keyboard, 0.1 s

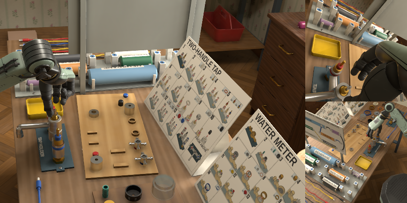R -224 767 1105, 0 100 0, 23 -1 97, 47, tips 19 23 149, 31 89 150, 8 89 150, -13 48 79. Base. Camera 929, 5 55 83, 100 -9 0

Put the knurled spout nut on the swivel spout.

> r3
